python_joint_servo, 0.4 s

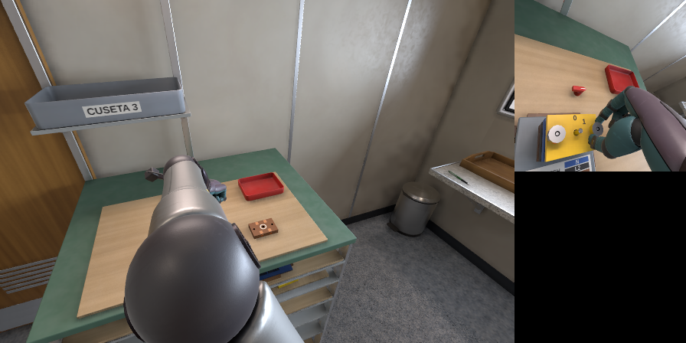R joints -55 27 -52 92 -6 43 48, 587 74 131, 0 0 -100, 83 -55 0, 8, tips 15 31 125, 15 63 126, 6 43 74, -10 40 66, -22 39 59. Torso joints 600. Base. Camera 25 124 625, 79 -29 -55, -34 -94 0
arm.servo_j([-0.955, 0.463, -0.903, 1.612, -0.111, 0.747, 0.846])
arm.gripper.move(0.008)
arm.move_thumb(0.015, 0.031, 0.125)
arm.move_index(0.015, 0.063, 0.126)
arm.move_middle(0.006, 0.043, 0.074)
arm.move_ring(-0.010, 0.040, 0.066)
arm.move_little(-0.022, 0.039, 0.059)
torso.move(0.600)
base.move(0.000, 0.000, 0.000)

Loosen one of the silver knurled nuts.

arm.gripper.move(0.000)
arm.move_thumb(0.018, 0.060, 0.112)
arm.move_index(0.021, 0.036, 0.114)
arm.move_middle(0.006, 0.044, 0.069)
arm.move_ring(-0.010, 0.040, 0.061)
arm.move_little(-0.021, 0.039, 0.056)
